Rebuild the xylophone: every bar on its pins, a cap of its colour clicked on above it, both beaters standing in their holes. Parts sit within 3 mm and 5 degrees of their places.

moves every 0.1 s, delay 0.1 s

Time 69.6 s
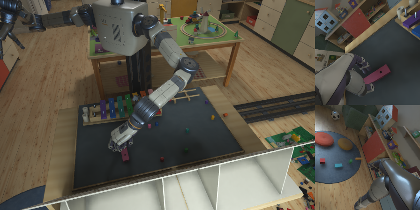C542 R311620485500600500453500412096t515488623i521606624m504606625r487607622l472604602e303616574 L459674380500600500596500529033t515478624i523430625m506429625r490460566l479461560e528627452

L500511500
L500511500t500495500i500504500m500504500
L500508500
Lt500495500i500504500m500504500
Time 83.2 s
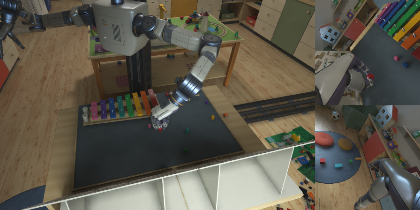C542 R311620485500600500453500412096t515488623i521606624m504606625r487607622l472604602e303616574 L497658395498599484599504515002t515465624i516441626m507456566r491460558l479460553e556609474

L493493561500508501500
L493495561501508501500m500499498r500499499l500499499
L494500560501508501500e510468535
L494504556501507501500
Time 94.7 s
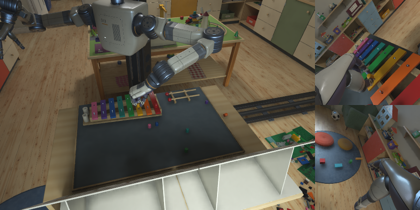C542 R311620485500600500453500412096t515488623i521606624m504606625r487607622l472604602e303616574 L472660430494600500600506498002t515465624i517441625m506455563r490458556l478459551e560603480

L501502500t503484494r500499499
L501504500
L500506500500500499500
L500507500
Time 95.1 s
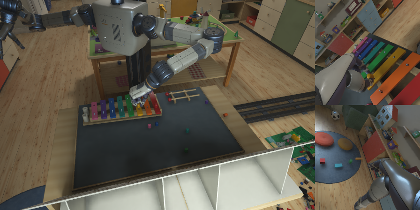C542 R311620485500600500453500412096t515488623i521606624m504606625r487607622l472604602e303616574 L472661430496600500600504498002t516465624i517441625m506455563r490457556l478459551e560603479

L500507500
L500506500
L500505500
hold
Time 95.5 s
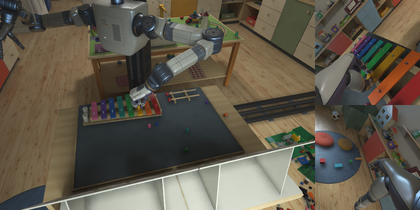C542 R311620485500600500453500412096t515488623i521606624m504606625r487607622l472604602e303616574 L472663430497600500600503498002t516465624i517441625m506455563r490457556l478459551e559604479

hold
hold
Lt501492498i501508498
Lt500501500i500501500
Lt500502500i500498500
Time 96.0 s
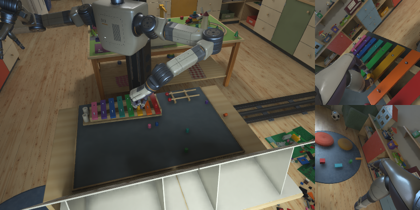C542 R311620485500600500453500412096t515488623i521606624m504606625r487607622l472604602e303616574 L472664430497600500600503498002t516465624i517440625m506455563r490457556l478459551e559604479

Lt500504500i500496500
Lt500505500i500494500m500500502r500501502l500501502
Lt499506500i499495500m500501505r500502506l501503503
Lt499504500m500500506r500501504l500502505
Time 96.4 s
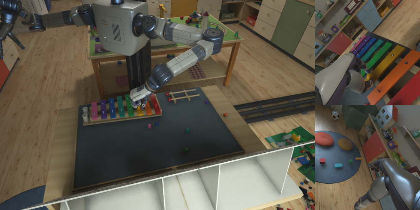C542 R311620485500600500453500412096t515488623i521606624m504606625r487607622l472604602e303616574 L472664430497600500600503498008t516469624i517436626m506455563r490457556l478459551e559604479

Li499499500m500500506r500503504l500501503
L500498500r500501505l500500502
L500494500l501500502
L500490500m500500502
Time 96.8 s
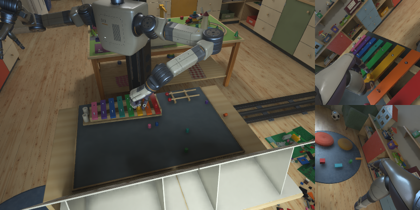C542 R311620485500600500453500412096t515488623i521606624m504606625r487607622l472604602e303616574 L472664430497600500600503498013t515473624i516433626m506456570r490461562l478461556e559604479

L500488500m500500502r500500502l500500502
L503490500500500501500m500500502r500500501l500500502
L510493499m500500502
L514496499500500502500
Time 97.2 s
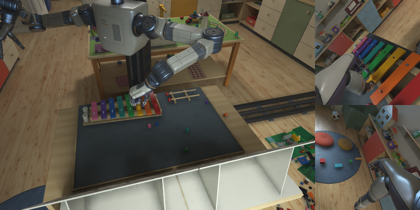C542 R311620485500600500453500412096t515488623i521606624m504606625r487607622l472604602e303616574 L473660430497600500600503498014t515473624i516433626m506456573r490460566l479461558e560603479

L514498499500500502500
L511501500
L506504499
L502507499
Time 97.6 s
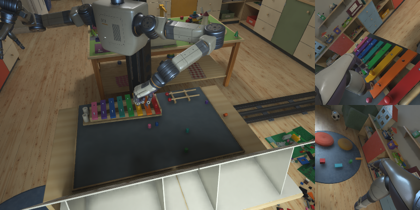C542 R311620485500600500453500412096t515488623i521606624m504606625r487607622l472604602e303616574 L477659430494600500600506498014t515473624i516433626m506456574r490460566l479461559e561599483

L500509499
L500512500i499500500
L501515499
L502516499501500499500i499498501
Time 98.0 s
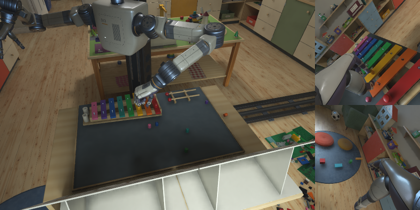C542 R311620486500600500453500412096t515488623i521606624m504606625r487607622l472604602e303616574 L478660430493600499600507498013t515473624i516435625m506456574r490460566l479461559e561599483

hold
Li499496502
Li499495502
Li499494502
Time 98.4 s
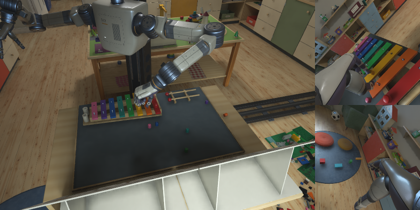C542 R311620486500600500453500412096t515488623i521606624m504606625r487607622l472604602e303616574 L477660430492600499600508499012t515473624i515436624m506456574r490460566l479461559e561599483

hold
L502511500i499493502
L502507500
L501503500i499493502
L501498499
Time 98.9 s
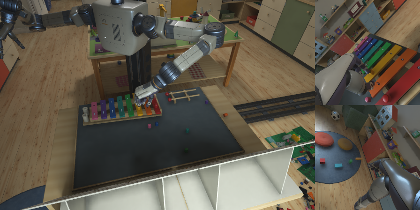C542 R311620486500600500453500412096t515488623i521606624m504606625r487607622l472604602e303616574 L478660430492600500600508499013t515473624i515434625m506456574r490460566l479461559e562599483

L504492496500499498500i499494501
L509485490500497499500
L520485478500493499500i501503499
L530490468500490500500i501505499
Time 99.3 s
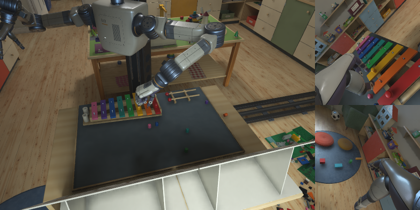C542 R311620485500600500453500412096t515488623i521606624m504606625r487607622l472604602e303616574 L480656427494600500600506501016t515473624i514428627m506456574r490460566l479461559e562598484

L537498460500488499500
L540502457500488499500
L540506457500488499500
L540508457500488500500
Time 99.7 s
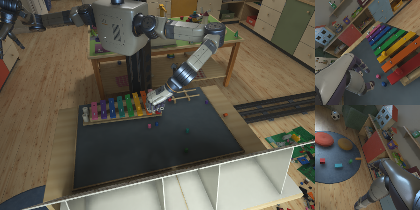C542 R311620485500600500453500412096t515488623i521606624m504606625r487607622l472604602e303616574 L494655412495600499599505516014t515473624i515433626m506456574r490460566l479461559e562599483

L540511457500487499500
L540513458500487499500
L539516458500487499500
L538517459500488499500
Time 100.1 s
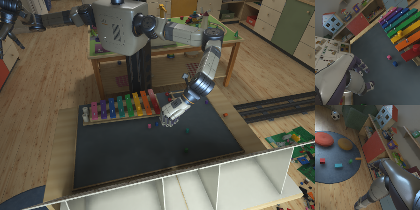C542 R311620485500600500453500412096t515488623i521606624m504606625r487607622l472604602e303616574 L509659396495600499594505532014t515473624i515433626m506456574r490460566l479461559e559603479

L536521460499489499500
L534523464499489499500
L525524473499492499500
L515521483500495499500
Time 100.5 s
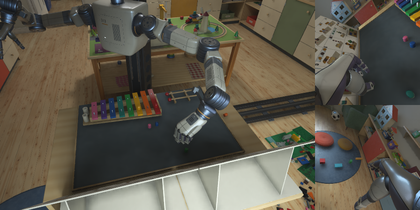C542 R311620485500600500453500412096t515488623i521606624m504606625r487607622l472604602e303616574 L523667382496600498589505546014t515473624i515433626m506456574r490460566l479461559e554612472

L506514492
hold
hold
hold
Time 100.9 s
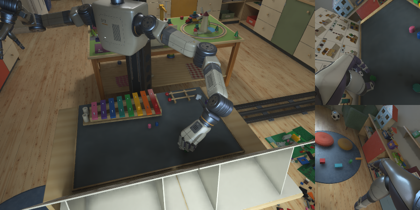C542 R311620485500600500453500412096t515488623i521606624m504606625r487607622l472604602e303616574 L525672378496600498587504548014t515473624i515433626m506456574r490460566l479461559e551616468

hold
L501503499
L501506499500499500500
L501510499
L500511500t500497501i500506500
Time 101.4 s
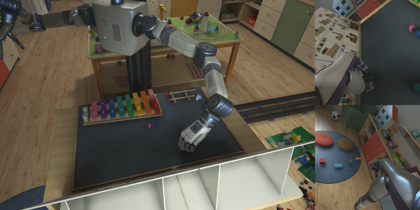C542 R311620485500600500453500412096t515488623i521606624m504606625r487607622l472604602e303616574 L526673378497600498587504549014t515473624i515433626m506456574r490460566l479461559e550617468

L500509500
L499505500t500496500i500506500
Lt500494500i501506500
L500501500t500494500i501506500
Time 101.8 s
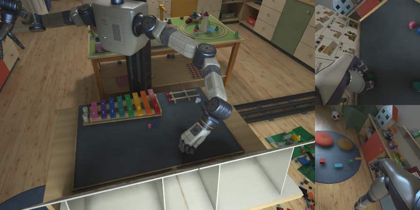C542 R311620485500600500453500412096t515488623i521606624m504606625r487607622l472604602e303616574 L526676378497600498587504549008t515470625i515438626m506456574r490460566l479461559e550618468

Lt499497500
L500499500t500494498i501507497
L499491501500501500500t501488495i502514494m500500497r500500497l500499498
L496481503499502500500t502482493i503518492l501500497
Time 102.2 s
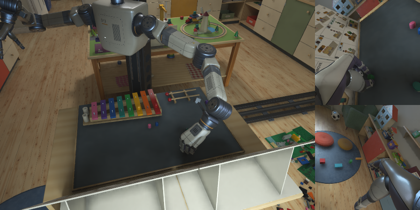C542 R311620485500600500453500412096t515488623i521606624m504606625r487607622l472604602e303616574 L525676378496600498587504549005t515468625i516441626m506456574r490460566l479461559e550618468

L485474512499505500500i502516494m500500497r500500497l501499497
L473472522500509500500m500500497r500500497l501499498
L462475530500513500500m500500497r500500497l500500498
L457478533500515501500i503516494m500500497r500500497l500500498
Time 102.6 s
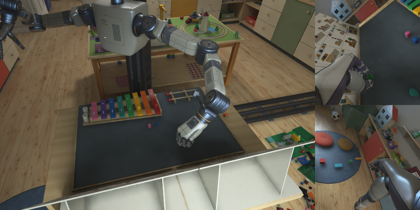C542 R311620485500600500453500412096t515488623i521606624m504606625r487607622l472604602e303616574 L521668382497600498590504544003t515467624i516442625m507456570r490460562l479460556e553614471

L454483535500516501500
L453485536501517501500t502484495m500500497r500499497l500499498
L452487537501517501500
L453488537501517501500
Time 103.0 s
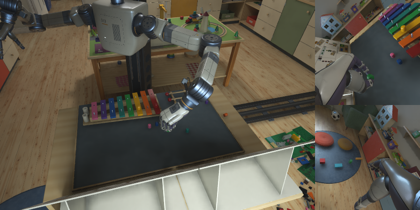C542 R311620485500600500453500412096t515488623i521606624m504606625r487607622l472604602e303616574 L504661395496600498597505524003t515466624i516442625m507456567r491460559l479460554e557608475

L453490537500517501500m500500497r499499498l500499498
L452492537500517501500
L452494537500517501500
L452496537501517500500m500499499r500498499
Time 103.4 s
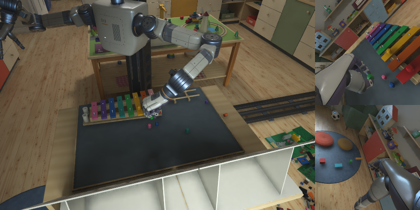C542 R311620485500600500453500412096t515488623i521606624m504606625r487607622l472604602e303616574 L486657410495600499600505502003t515467624i516442625m507455564r490459556l478459551e557608475

L453499537501517500500e489511486
L455503534500516501500
L465509527500512501500
L477513518500508501500
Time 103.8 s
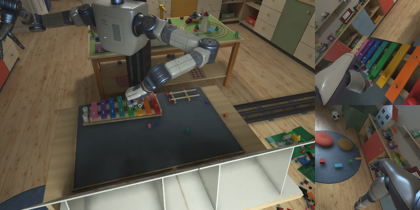C542 R311620485500600500453500412096t515488623i521606624m504606625r487607622l472604602e303616574 L468656424495600501598505480003t515467624i516442625m507455563r490457556l478458551e553613470

L489511509
hold
hold
hold
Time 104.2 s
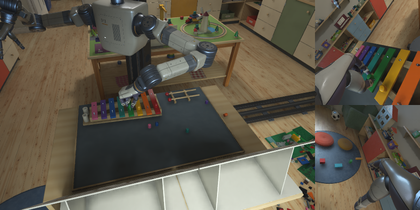C542 R311620485500600500453500412096t515488623i521606624m504606625r487607622l472604602e303616574 L462660429494600501596506473003t515467624i516442625m507455563r490457556l478458551e551615468

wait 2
L501501499
hold
L500503499t503484495
L500505499
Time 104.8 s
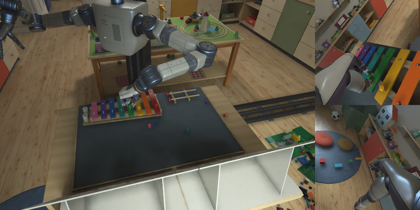C542 R311620485500600500453500412096t515488623i521606624m504606625r487607622l472604602e303616574 L462660428494600501596506473003t515467624i516442625m507455563r490457556l478458551e551615468

L500507500
L500507500
L500506500
L500506500
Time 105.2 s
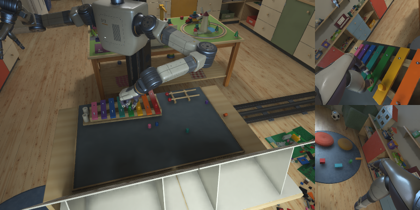C542 R311620485500600500453500412096t515488623i521606624m504606625r487607622l472604602e303616574 L462662428494600501596506473003t516467624i516442625m507455563r490457556l478458551e551616468

L500504500
hold
hold
Lt501492498i501509497
Lt500501500i500501500
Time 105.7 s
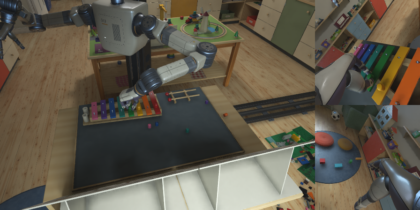C542 R311620485500600500453500412096t515488623i521606624m504606625r487607622l472604602e303616574 L462663428494600501596506473003t516466624i516442625m507455563r490457556l478458551e551616468

Lt500502500i500498500
Lt500504500i500496500
Lt500506500i500492500m500500502r500501502l500501501
Li499492500m500502507r500503503l501503503
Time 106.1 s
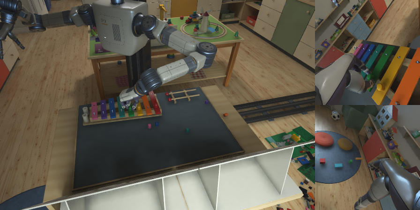C542 R311620485500600500453500412096t515488623i521606624m504606625r487607622l472604602e303616574 L462663428494600501596506473007t516469624i516440626m507455563r490457556l478458551e551616468

Lt499502500i499495500m500501504r500502506l500502505
Li499499500m500501506r500501504
L500498500m499500505r500500503l500500502
L500495500r500500502l501500502
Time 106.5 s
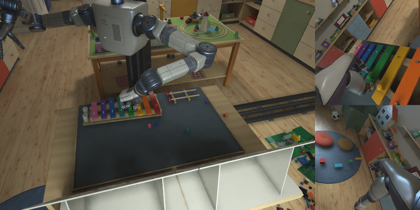C542 R311620485500600500453500412096t515488623i521606624m504606625r487607622l472604602e303616574 L462664428494600501596506473014t515473624i515432626m507456568r490460561l478461555e551616468

L500491500m500500503r500500502
L500489500m500500502r500500502
L503489499501500500500r500500502l500500502
L509492497r500500502
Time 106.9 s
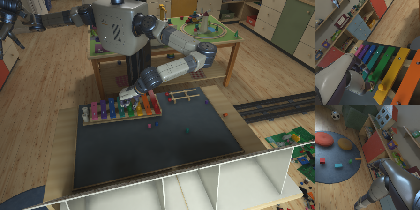C542 R311620485500600500453500412096t515488623i521606624m504606625r487607622l472604602e303616574 L462661428494600501596506473013t515473624i515433626m506456573r490460563l479461557e551616468

L514496495501501499500r500500502l500500502
L514499495
L510502497
L505504498
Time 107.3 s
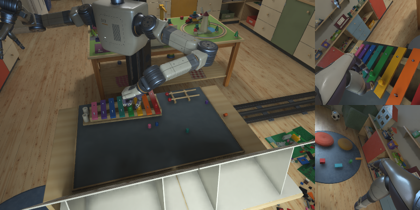C542 R311620485500600500453500412096t515488623i521606624m504606625r487607622l472604602e303616574 L466659427495600502596505472013t515473624i515433626m506457574r490460566l478461559e552614469

L502507499
L500508499
L501512499
L501515499
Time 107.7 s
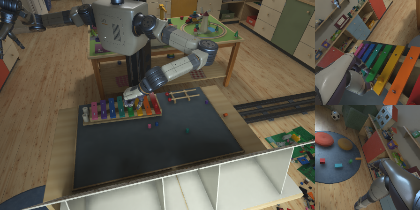C542 R311620485500600500453500412096t515488623i521606624m504606625r487607622l472604602e303616574 L467659427494600502596506472013t515473624i515433626m506457574r490460566l479461560e552614470

L502517499
hold
hold
hold
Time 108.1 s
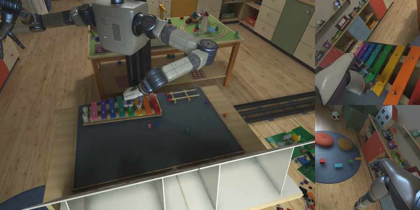C542 R311620486500600500453500412096t515488623i521606624m504606625r487607622l472604602e303616574 L467660427492600502596508472013t515473624i515434625m506456574r490460566l479461560e552614470

hold
L502511499i499498501
L502507499
L502503499
L503498499500500498500
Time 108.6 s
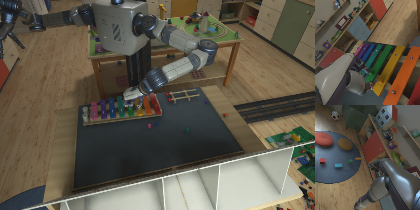C542 R311620486500600500453500412096t515488623i521606624m504606625r487607622l472604602e303616574 L467660427493600502596507472013t515473624i515434625m506456574r490460566l479461560e552614470

L508491498
L516485495
L532486489i500501500
L547492485500500499500
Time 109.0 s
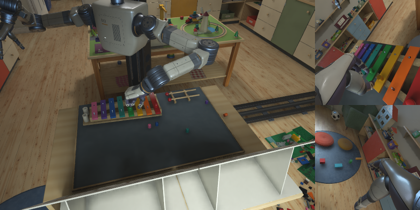C542 R311620485500600500453500412096t515488623i521606624m504606625r487607622l472604602e303616574 L470657426494600502596506472014t515473624i515432626m506456574r490460566l479461560e553613471

L558500481
L561505480
L561510480500500499500
L560512481
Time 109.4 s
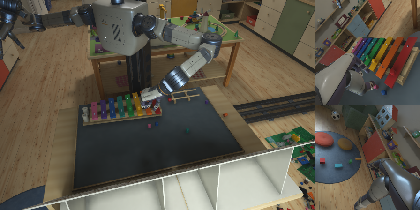C542 R311620485500600500453500412096t515488623i521606624m504606625r487607622l472604602e303616574 L490656419495600502596506472013t515473624i515432626m506456574r490460566l479461560e557607476

L559515481
L558518481
L556522482500500499500
L553525483
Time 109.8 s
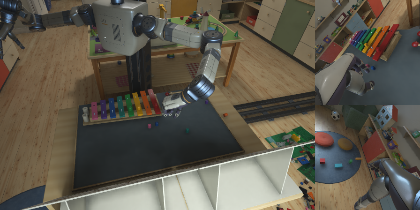C542 R311620485500600500453500412096t515488623i521606624m504606625r487607622l472604602e303616574 L512661412495600502596505472013t515473624i515433626m506456574r490460566l479461560e558606477

L540526487
L526524492
L512516496
hold
